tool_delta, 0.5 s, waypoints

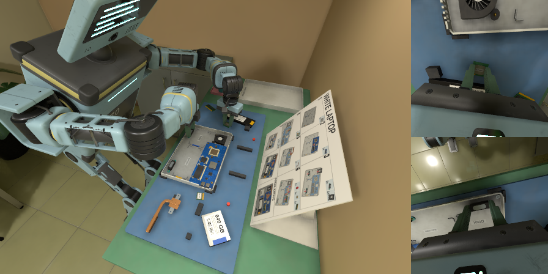R -64 614 657, 1 100 0, 32 -1 95, 42. L 114 624 727, -1 100 -1, -82 0 57, 22. Base. Camera 646, 0 71 71, 100 -1 0

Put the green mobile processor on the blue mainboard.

R498491477500500504515 L509498474500500492491 B500500500
